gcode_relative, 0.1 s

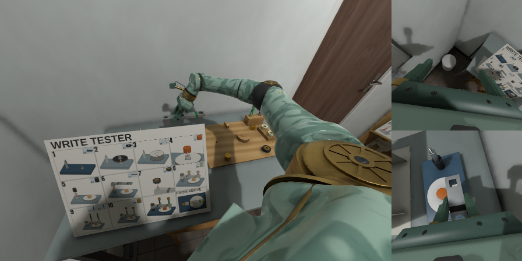R 600 -350 120, 29 51 -81, 87 -50 -1, 34. L 321 391 409, 68 -9 -73, -8 -100 5, 110. Base. Head -43 41. Camera 122 -58 502, 56 -52 -65, -68 -73 0

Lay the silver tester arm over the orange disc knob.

T1 G91 G1 X11.5 Y18.8 Z5.8 A0.0 B0.0 C0.0 S0.0
